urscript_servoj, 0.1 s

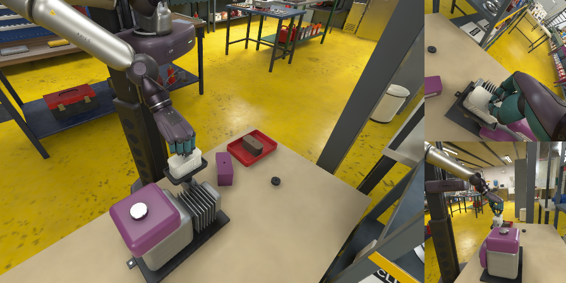R joints 112 80 60 126 -136 33 59, 336 -269 258, 0 1 -100, 95 -32 -1, 0, tips 14 36 122, 17 56 124, 6 44 69, -10 40 62, -21 40 56. Torso joints 888. Base. Camera 589 -617 674, -32 67 -67, 90 44 1
servoj([1.9530, 1.3983, 1.0403, 2.1931, -2.3733, 0.5689, 1.0240])
rq_move(255)
set_thumb([0.014, 0.036, 0.122])
set_index([0.017, 0.056, 0.124])
set_middle([0.006, 0.044, 0.069])
set_ring([-0.010, 0.040, 0.062])
set_little([-0.021, 0.040, 0.056])
set_torso([0.888])
set_base([0.000, 0.000, 0.0000])

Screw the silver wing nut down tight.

servoj([1.9278, 1.4907, 1.0790, 2.2509, -2.5368, 0.8860, 1.3804])
rq_move(254)
set_thumb([0.016, 0.038, 0.122])
set_index([0.018, 0.051, 0.123])
set_middle([0.006, 0.044, 0.066])
set_ring([-0.010, 0.040, 0.059])
set_little([-0.021, 0.039, 0.054])
set_base([0.000, 0.000, -0.0001])
